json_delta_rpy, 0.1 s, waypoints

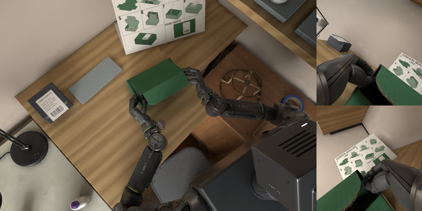R 484 -130 95, 79 60 -17, 62 -78 13, 6, tips 14 30 104, 19 49 106, 3 48 108, -10 45 101, -13 42 91. L 488 76 96, 76 -63 -17, -65 -75 -13, 6, tips 14 -31 104, 18 -50 106, 4 -50 108, -10 -45 102, -14 -43 91. Base. Camera 217 225 943, 22 -21 -95, -55 -84 6

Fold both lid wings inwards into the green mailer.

{"right": {"position": {"x": 0.1, "y": 2.8, "z": -6.3}, "rotation": {"roll": 0.6, "pitch": 1.5, "yaw": 1.2}, "grip": 0.00, "thumb": {"thumb_x": 0.7, "thumb_y": 17.2, "thumb_z": -6.1}, "index": {"index_x": -2.3, "index_y": -12.0, "index_z": -5.0}, "middle": {"middle_x": 0.4, "middle_y": -10.6, "middle_z": -4.9}, "ring": {"ring_x": -0.1, "ring_y": -1.2, "ring_z": -0.5}, "little": {"little_x": -10.3, "little_y": -2.2, "little_z": 0.0}}, "left": {"position": {"x": 0.0, "y": -2.7, "z": -6.8}, "rotation": {"roll": -0.2, "pitch": 1.2, "yaw": -1.0}, "grip": 0.00, "thumb": {"thumb_x": 0.1, "thumb_y": -16.2, "thumb_z": -5.9}, "index": {"index_x": -1.0, "index_y": 13.0, "index_z": -4.2}, "middle": {"middle_x": -0.2, "middle_y": 11.0, "middle_z": -4.9}, "ring": {"ring_x": -0.4, "ring_y": 0.8, "ring_z": -0.4}, "little": {"little_x": -9.2, "little_y": 2.3, "little_z": 1.0}}, "base": {"forward": -0.2, "left": -0.1, "turn_left": 0.0}}
